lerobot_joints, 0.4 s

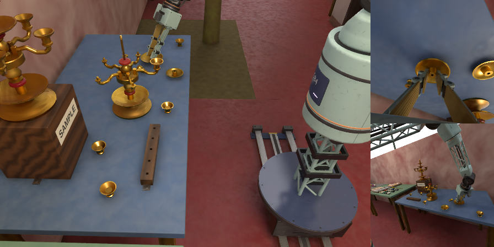R joints 40 66 88 61 34 -131, 825 -450 49, 41 30 -86, -59 81 0, 25. Torso joints 217. Base. Camera 595 912 784, 3 -74 -67, -100 -4 0
{"j1.pos": 39.9, "j2.pos": 66.3, "j3.pos": 88.0, "j4.pos": 61.4, "j5.pos": 33.7, "j6.pos": -130.9, "grip.pos": 14, "t1.pos": 217.2, "forward.pos": 0.0, "left.pos": 0.0, "turn_left.pos": 0.0}

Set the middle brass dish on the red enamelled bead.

{"j1.pos": 37.7, "j2.pos": 59.8, "j3.pos": 92.5, "j4.pos": 58.8, "j5.pos": 34.9, "j6.pos": -127.5, "grip.pos": 0, "t1.pos": 217.4, "forward.pos": 0.0, "left.pos": 0.0, "turn_left.pos": 0.0}
